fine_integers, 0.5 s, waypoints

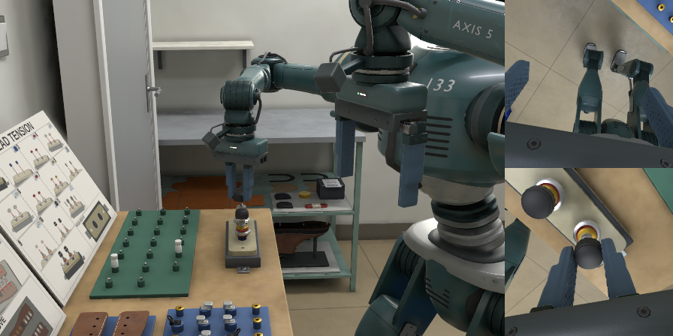R 305 -300 112, 1 0 -100, 60 -80 1, 25. L 358 211 301, 0 0 -100, 0 -100 0, 110. Base. Camera 772 729 518, -42 -86 -30, -90 44 -1
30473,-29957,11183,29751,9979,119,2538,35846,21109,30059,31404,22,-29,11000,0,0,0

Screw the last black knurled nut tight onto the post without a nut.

30220,-29924,10569,29378,11079,-11,1654,35882,21112,30049,31408,21,-26,11000,-6,-21,-3
